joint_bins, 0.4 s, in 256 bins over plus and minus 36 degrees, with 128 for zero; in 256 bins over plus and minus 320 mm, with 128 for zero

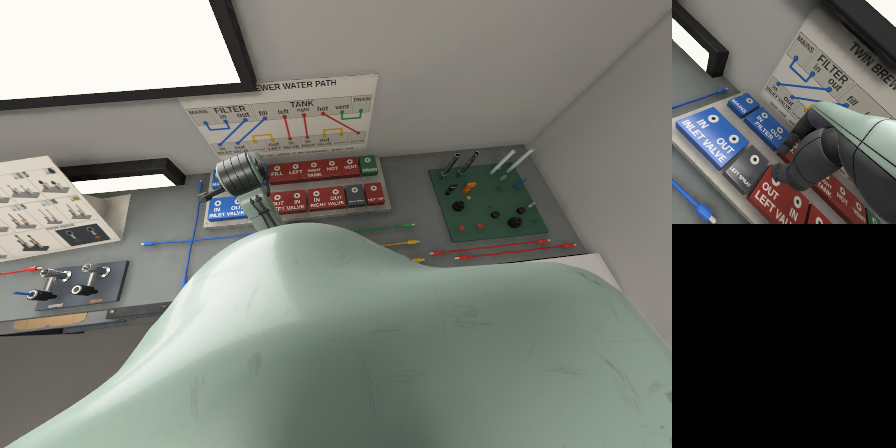R joints -12 11 137 -8 -109 8, 534 87 1054, 4 1 -100, 100 -2 4, 7, tips 20 37 148, 21 75 150, 8 53 90, -13 49 80. Torso joints 684. Base. Camera 86 -20 1641, 38 -14 -91, -34 -94 0

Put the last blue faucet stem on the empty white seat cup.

181 130 126 132 125 126 16 128 128 128 128 128 128 128 128 128 128 128 128 128 128 128 128
